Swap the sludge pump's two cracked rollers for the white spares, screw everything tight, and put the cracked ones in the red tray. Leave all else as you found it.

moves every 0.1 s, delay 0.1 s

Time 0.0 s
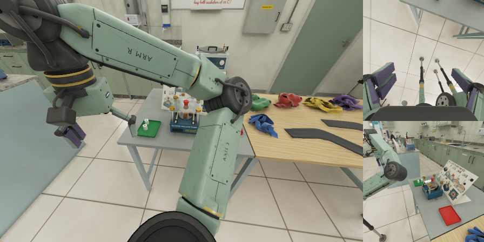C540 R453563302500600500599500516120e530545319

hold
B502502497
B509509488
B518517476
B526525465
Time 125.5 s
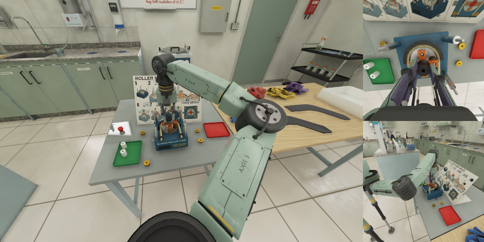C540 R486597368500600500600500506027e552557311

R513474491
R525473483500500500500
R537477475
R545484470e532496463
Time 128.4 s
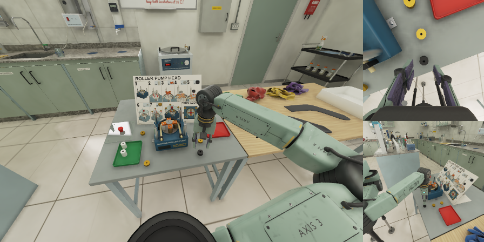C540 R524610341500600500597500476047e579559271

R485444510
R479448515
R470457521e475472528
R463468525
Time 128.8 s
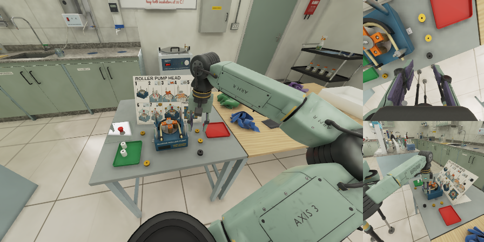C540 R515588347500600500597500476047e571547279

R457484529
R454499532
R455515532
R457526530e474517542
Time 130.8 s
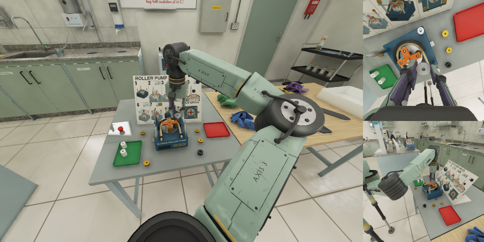C540 R502587362500600501597500475031e561549297

R558498481
R556509481e529511462
R554522483e527516463
R547534485
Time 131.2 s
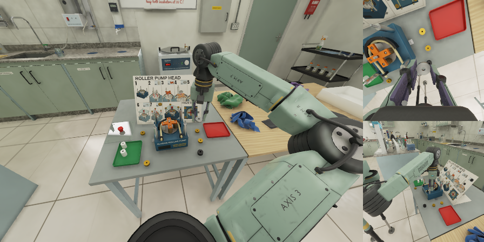C540 R526590354500600500597500475031e574554281

R538546488
R528552490
R519557493
R512556496
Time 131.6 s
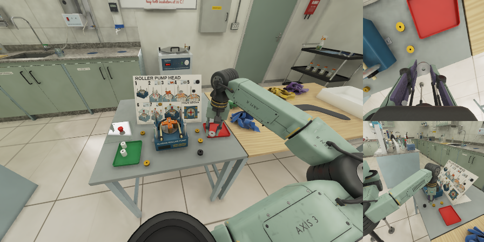C540 R539612349500600500597500475031e581567271

R507550498
R503539499
R501527499
R500518500500500500516
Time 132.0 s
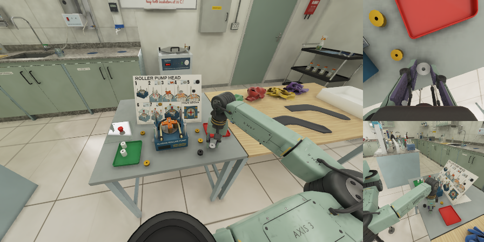C540 R541630349500600500597500475031e583576269

R500509500
hold
R500500500
hold
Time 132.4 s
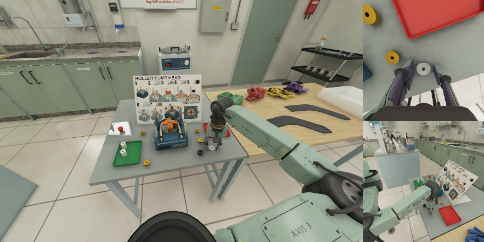C540 R541632349500600500597500475047e583577269

hold
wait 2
R500489500
R500475500500500500540
R498459501500500500540
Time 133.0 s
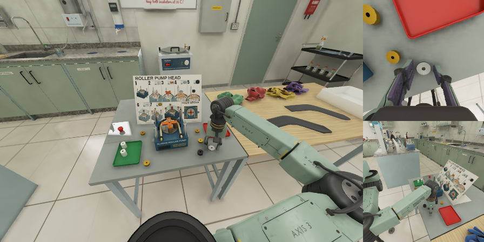C540 R541631349500600500597500475047e583576269

R495449502500499500540
R489443504500497500540
R482443505500494500536
R473447508500492500500
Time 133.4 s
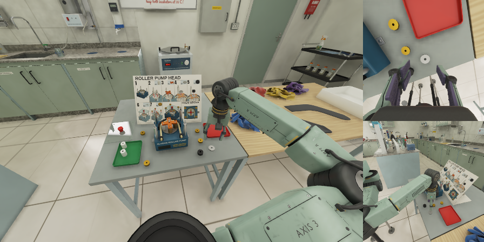C540 R538607350500600500598500478071e579563273

R465455512500491500500
R455466515500489500500
R447478518499488500500
R444493519499488500500e472489540
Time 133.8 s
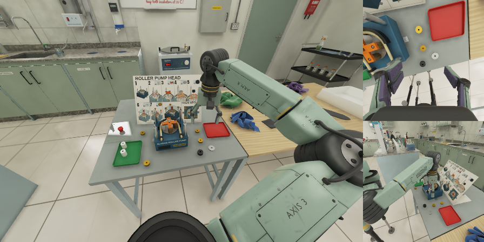C540 R522589355500600500600500493094e570554287

R442505519500488500500e471494539
R445516518501489500500
R448522517501490501500
R457526514500492501500
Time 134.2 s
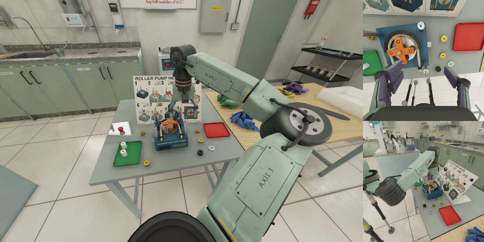C540 R498593364501600500600499510094e558554304

R467528510500495500500
R481525507501497500500
R493519503501499501477
R499511500
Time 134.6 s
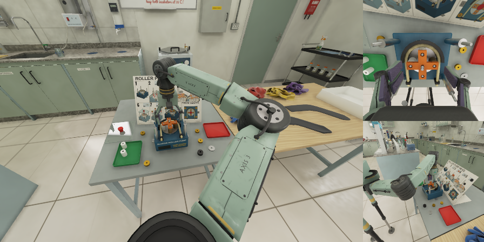C540 R486603368501600500599499517094e553558310

R500505500
hold
hold
hold
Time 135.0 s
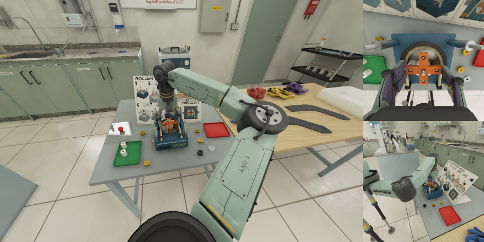C540 R485605368500600500599500516080e554559310

hold
hold
hold
hold
